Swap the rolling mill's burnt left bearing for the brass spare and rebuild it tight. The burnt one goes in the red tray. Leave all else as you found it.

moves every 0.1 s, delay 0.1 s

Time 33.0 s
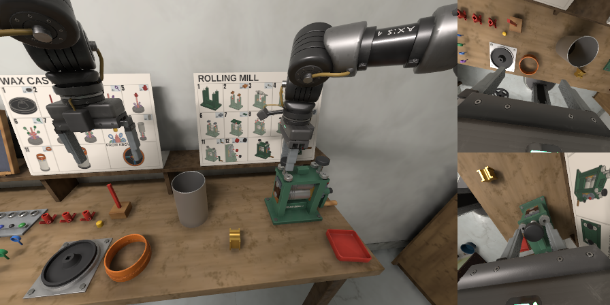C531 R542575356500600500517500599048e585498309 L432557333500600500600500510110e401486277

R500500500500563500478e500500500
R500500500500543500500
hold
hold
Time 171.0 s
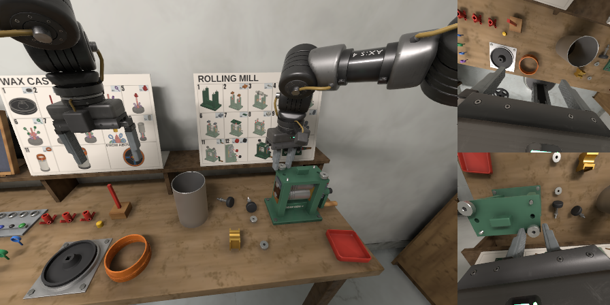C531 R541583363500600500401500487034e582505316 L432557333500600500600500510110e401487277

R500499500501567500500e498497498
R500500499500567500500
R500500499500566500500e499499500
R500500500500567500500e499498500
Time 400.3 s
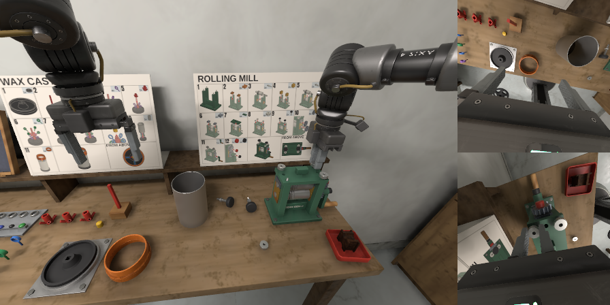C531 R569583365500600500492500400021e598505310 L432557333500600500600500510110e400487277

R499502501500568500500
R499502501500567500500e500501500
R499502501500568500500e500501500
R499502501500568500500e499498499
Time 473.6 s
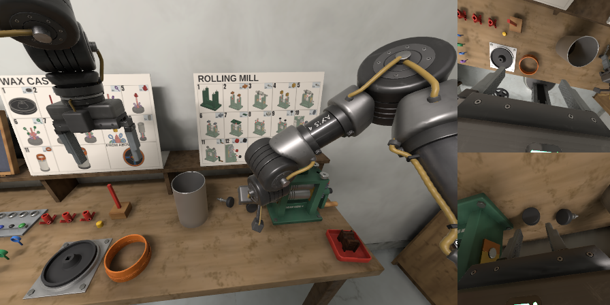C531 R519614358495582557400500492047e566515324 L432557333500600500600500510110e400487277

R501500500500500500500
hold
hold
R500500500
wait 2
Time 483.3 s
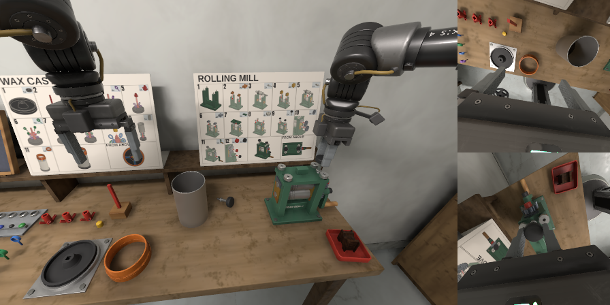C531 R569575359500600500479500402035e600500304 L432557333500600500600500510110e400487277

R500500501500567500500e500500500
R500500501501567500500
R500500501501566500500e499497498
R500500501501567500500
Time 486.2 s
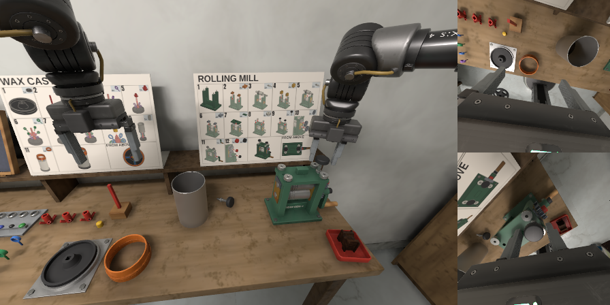C531 R569575359500600500594500466048e600500304 L432557333500600500600500510110e400487277

R500500499500463500500
R500500499500443500500e494491494
R500499499500434500500
R500499500500433500500
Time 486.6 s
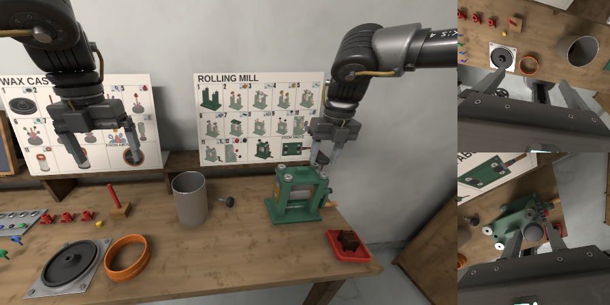C531 R569575359500600500600500506048e600499303 L432557333500600500600500510110e400487277

R500499500500434500500e498496498
R500500500500433500500e499499500
R500500500500434500500
R500500500500433500500e500500500
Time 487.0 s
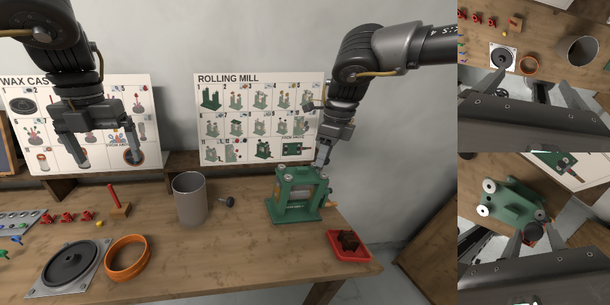C531 R569575359500600500557500582048e598497302 L432557333500600500600500510110e400487277

R500500500500433499500
R500500500500433500500e501501501
R500500500500433500500e501501500
R500500500500433500500e503503501
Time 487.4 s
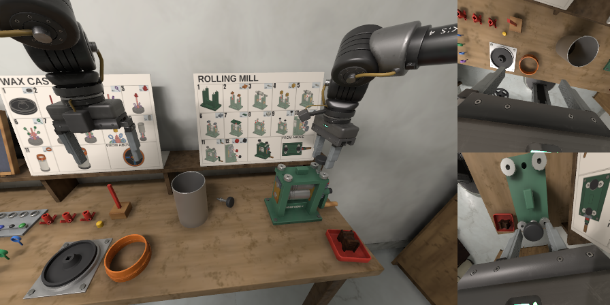C531 R569575359500600500472500596048e598496302 L432557333500600500600500510110e400487277

R501500500500433500500
R500500500500433500500e501501501
R500499500500434500500
R500500500500434500500e502502501
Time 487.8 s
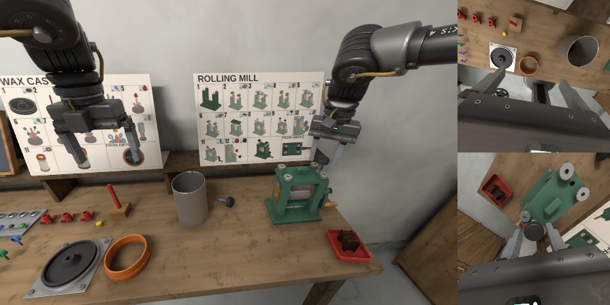C531 R569575359500600500407500537048e598497302 L432557333500600500600500510110e400487277

R500500500500434500500
R500500500500432500500e502501500
R500499500500433500500
R500500499500433500500e502502501
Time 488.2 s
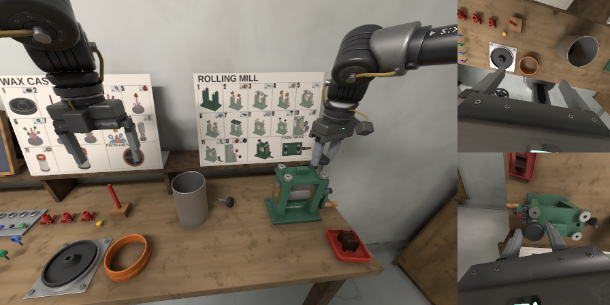C531 R569575359500600500413500451048e598497302 L432557333500600500600500510110e400487277

R500500499500433500500
R500500500500446500478e501502500
R500499500500470500500
hold
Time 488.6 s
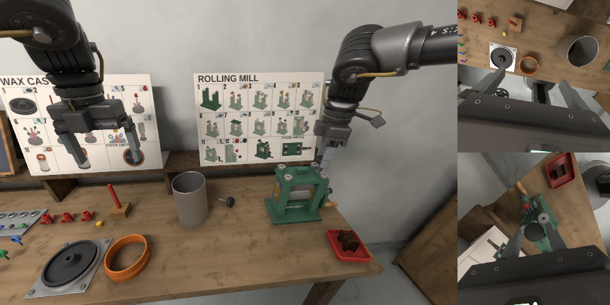C531 R569575359500600500479500402048e598496302 L432557333500600500600500510110e400487277

R500500500
hold
hold
R500500500500514500500
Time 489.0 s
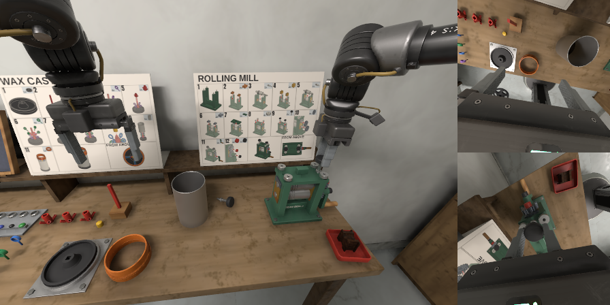C531 R569575359500600500488500401036e598497302 L432557333500600500600500510110e401487277

R500500500500538500500
R500500500500557500500
R500500501500566500500
R500500501500567500500e503504503
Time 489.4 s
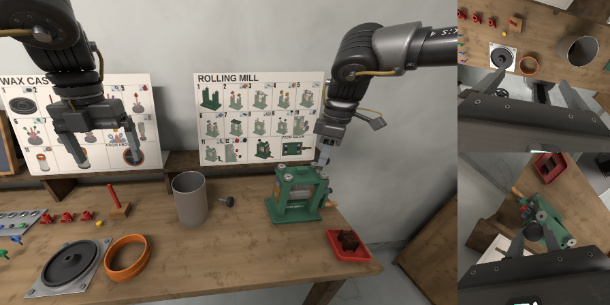C531 R569575359500600500440500420036e599498303 L432557333500600500600500510110e400487277

R500500501500567500500e501501501
R500500501500567500500e499497498
R500500501501568500500
R501500501501567500500e499498498
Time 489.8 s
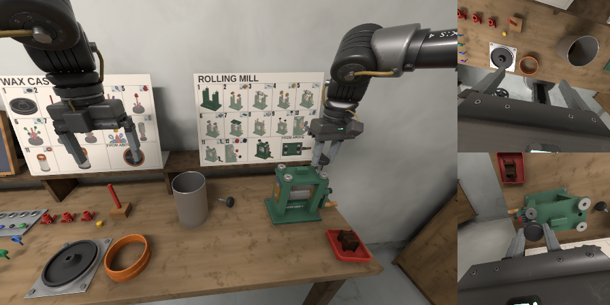C531 R569575359500600500400500497036e600500304 L432557333500600500600500510110e400487277

R501500501500567500500
R501500501500567500500e499499499
R501500501501567500500e500499500
R501500501501567500500e499497499
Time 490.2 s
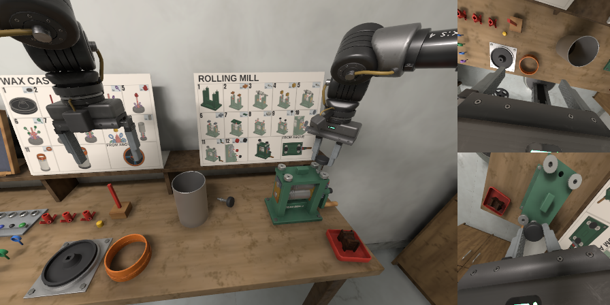C531 R569575359500600500445500583036e600500304 L432557333500600500600500510110e401487277

R501500501500567500500e500499500
R501500501500566500500e501501501
R501500500500566500500e500500500
R501500500500567500500e500500500
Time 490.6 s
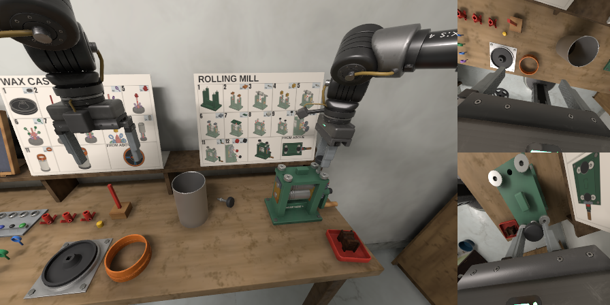C531 R569575359500600500519500598036e600500304 L432557333500600500600500510110e400487277

R501500500500568499500e499499499
R501500500500567500500e500501501
R501500500500566500500e499499499
R501500500500567500500
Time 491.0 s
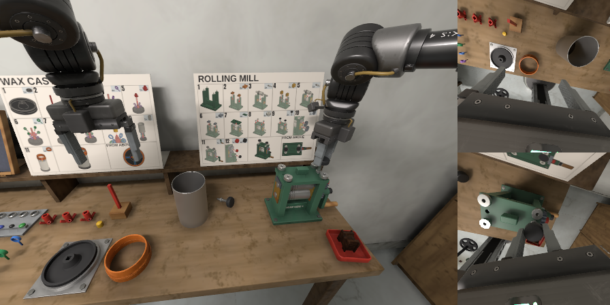C531 R569575359500600500589500546036e600500304 L432557333500600500600500510110e400487277

R501500500500567500500e502504503
R501500500500553500500
R501500500500529500500
hold
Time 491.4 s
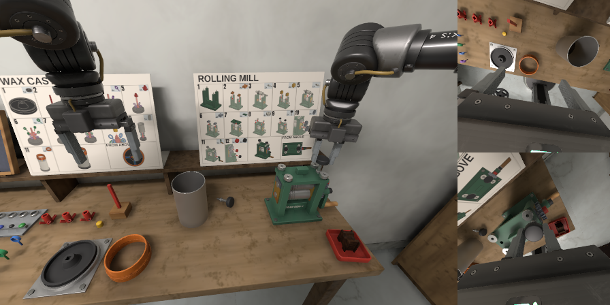C531 R569575359500600500594500467036e601502305 L432557333500600500600500510110e401487277

R500500500500502500500
hold
hold
R500500500500500500512
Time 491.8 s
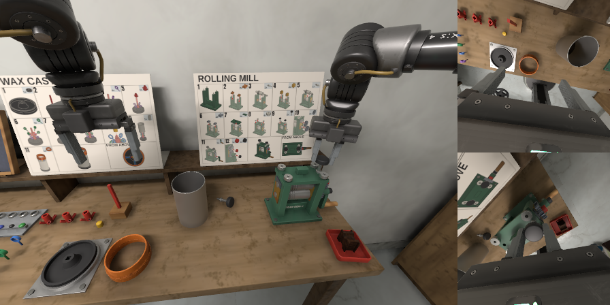C531 R569575359500600500594500465036e601502305 L432557333500600500600500510110e400487277

hold
hold
hold
R500500499500495500500
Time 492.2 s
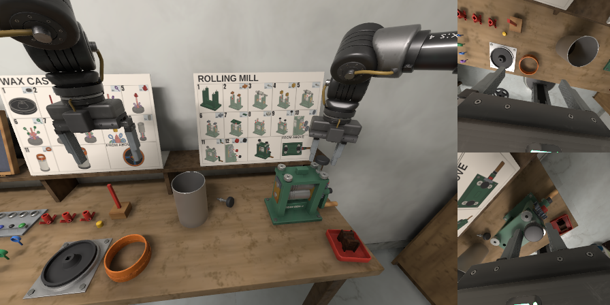C531 R569575359500600500594500465048e601502305 L432557333500600500600500510110e400487277

R500500499500475500500
R500500500500452500500e495492496
R500500500500437499500
R500499500500433499500
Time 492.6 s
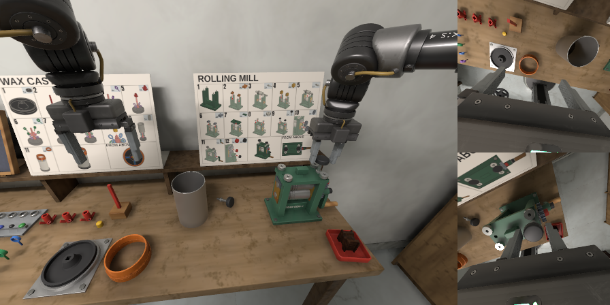C531 R569575359500600500600500505048e601501305 L432557333500600500600500510110e400487277

R500499499500433500500e494490493
R500500500500433500500e496494495
R500500500500433500500
R500500500500433500500e500500500
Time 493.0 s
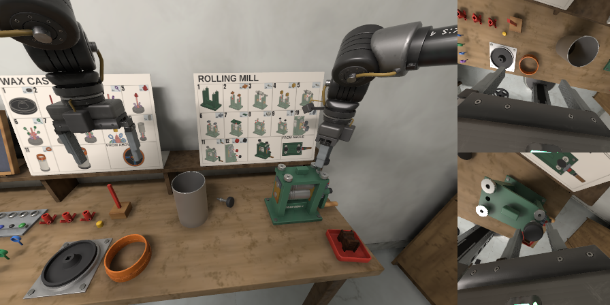C531 R569575359500600500548500588048e598497302 L432557333500600500600500510110e400487277

R500499500500433500500
R500500500500433500500e501501501
R500500500500433500500
R500500500500433500500e502503502
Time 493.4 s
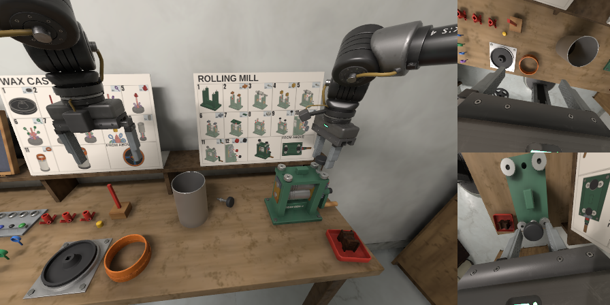C531 R569575359500600500471500596048e598496302 L432557333500600500600500510110e400487277

R500500500500434500500
R500500500500433500500e502502502
R500500500500433500500
R500500500500433500500e501501501
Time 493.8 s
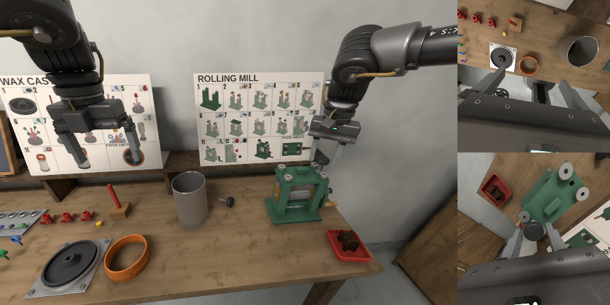C531 R569576359500600500404500527048e598497302 L432557333500600500600500510110e400487277

R500499500500433500500
R500500500500433500500e501502500
R500500500500433500500
R500500499500433500500e502502501
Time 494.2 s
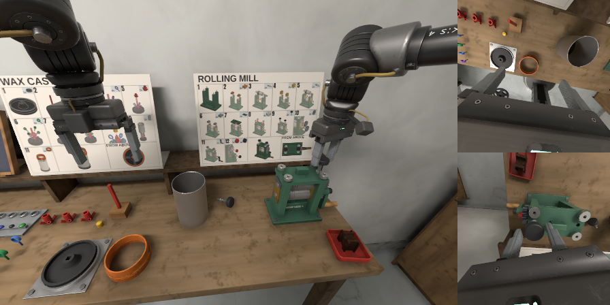C531 R569575359500600500413500451048e598496302 L432557333500600500600500510110e400487277

R500499500500433500500
R500500500500437500478e503503502
R500500500500458500500
R500500500500482500500
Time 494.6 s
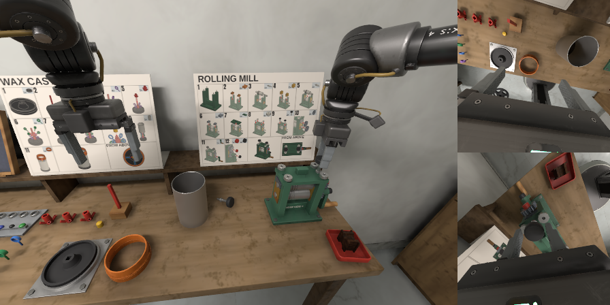C531 R569575359500600500485500401037e599497303 L432557333500600500600500510110e400487277

hold
R501500500500504500500
R501500500500525500500
R501500500500549500500
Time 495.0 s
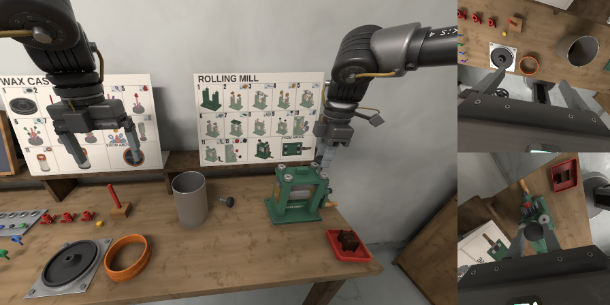C531 R569575359500600500484500401036e599497303 L432557333500600500600500510110e400487277

R501500500500563500500
R500500500501566500500e502504502
R500500500501567500500
R500500500500567500500e499498499
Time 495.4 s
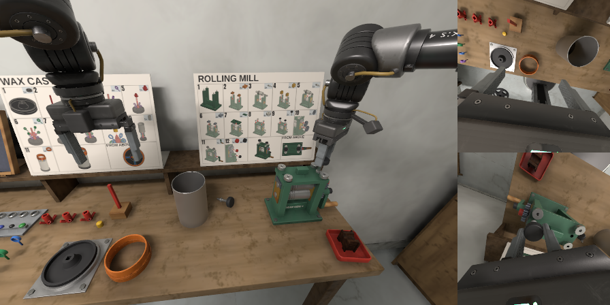C531 R569575359500600500411500454036e600500304 L432557333500600500600500510110e400487277

R501500500500567500500
R501500500500567500500e499498499
R501500500500568500500e499500500
R501500500500567500500e498497498
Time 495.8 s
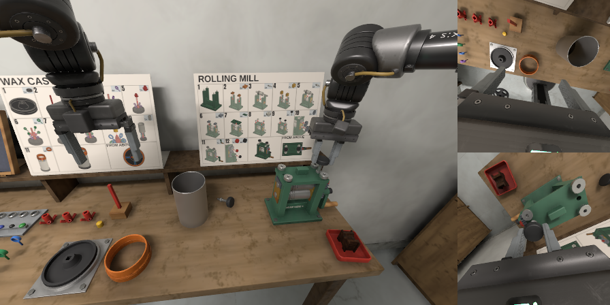C531 R569575359500600500405500531036e601500304 L432557333500600500600500510110e400487277

R501500500500567500500e499499500
R501500500500567500500
R501500500500567500500e500500501
R501500500500567500500e499499500
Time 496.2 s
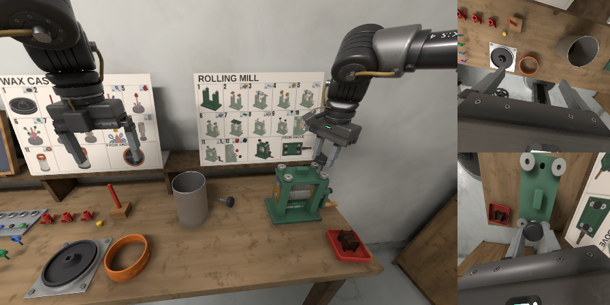C531 R569575359500600500465500594036e601500304 L432557333500600500600500510110e401487277

R501500500500567499500e497497499
R501500500500567500500
R501500500500566500500e499499499
R501500500500567500500
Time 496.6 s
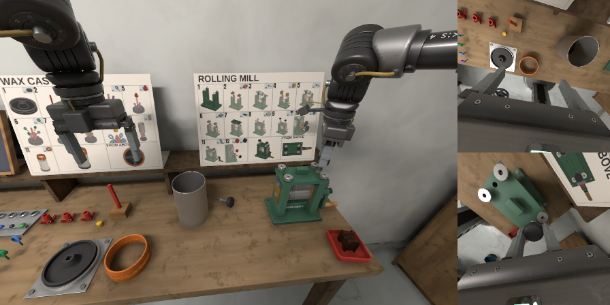C531 R569575359500600500551500586036e601500304 L432557333500600500600500510110e401487277

R501500500500567500500e497496498
R501500500500567500500
R501500500500567500500e501502502
R501500500500563500500e501504503
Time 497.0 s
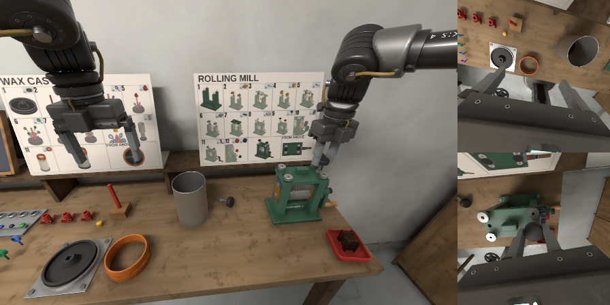C531 R569575359500600500599500514036e601500304 L432557333500600500600500510110e401487277

R501500500500542500500
R501500500500519500500
hold
hold
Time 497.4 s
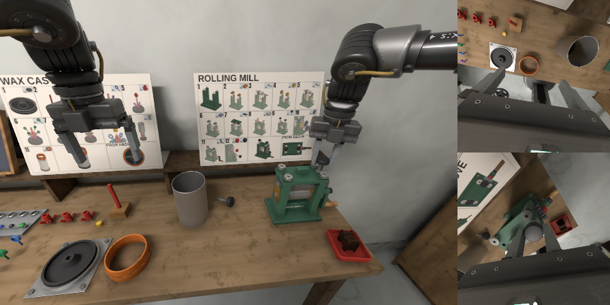C531 R569575359500600500594500465036e601501305 L432557333500600500600500510110e401487277

hold
R501500500500499500512
hold
hold
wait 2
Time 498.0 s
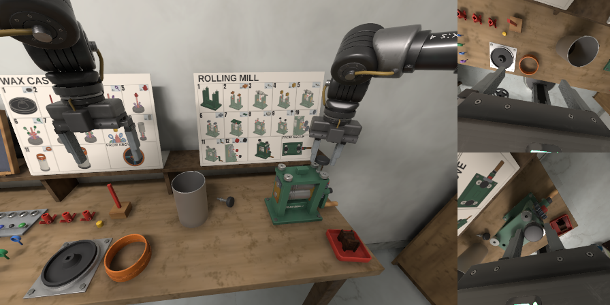C531 R569575359500600500594500465048e601501305 L432557333500600500600500510110e401487277

hold
R499499500500487500500
R499500500500463500500e496493497
R500500500500443500500
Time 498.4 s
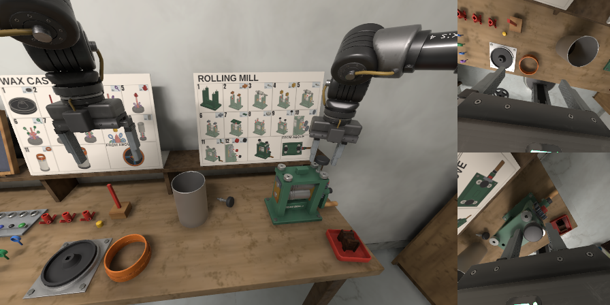C531 R569575359500600500595500470048e601501305 L432557333500600500600500510110e401487277

R500500500500434500500
R500499500500432500500e492490493
R500500500500433500500e494493495
R500500500500433500500
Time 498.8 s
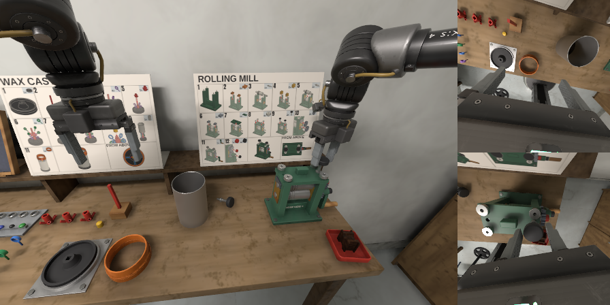C531 R569576359500600500587500549048e599498303 L432557333500600500600500510110e400487277

R500500500500433500500e501501501
R500500500500433500500
R500500500500434500500e503502501
R500499500500433500500
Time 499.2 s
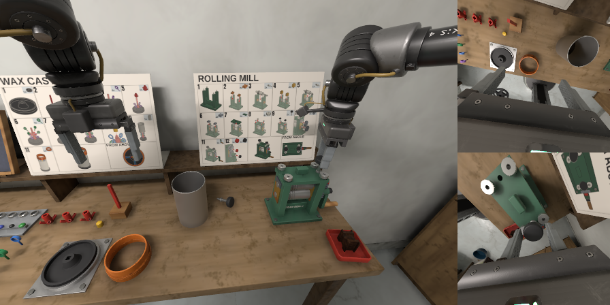C531 R569576359500600500517500599048e598497303 L432557333500600500600500510110e400487277

R500499499501433500500e502501500
R500499500501433500500
R500500500500433500500e501502501
R500500500500433499500
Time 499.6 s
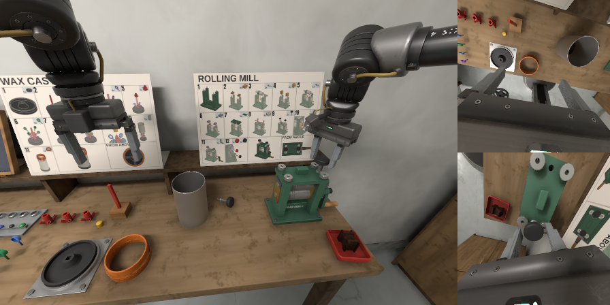C531 R569575359500600500433500575048e599497302 L432557333500600500600500510110e400487277

R500501500500433500500e501501501
R500500500500432500500
R500500499500433500500e502502501
R500499499500434500500
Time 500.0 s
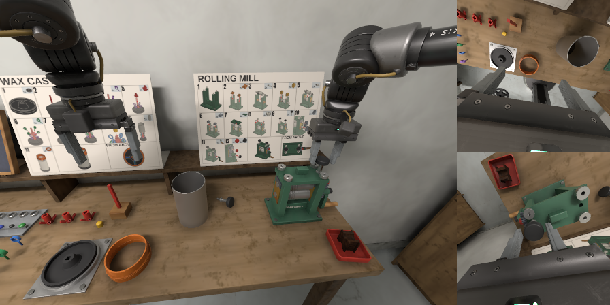C531 R569576359500600500400500493048e598497302 L432557333500600500600500510110e400487277

R500500500500433500500e502503502
R500500500500433500500
R500500500500433500500e501502502
R500499500500446500478
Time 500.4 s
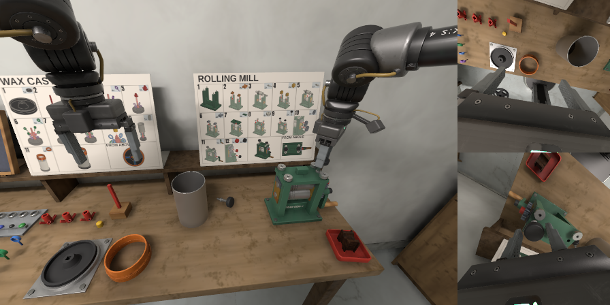C531 R569576359500600500453500412048e598497302 L432557333500600500600500510110e400487277

R500500500500471500500
hold
hold
hold
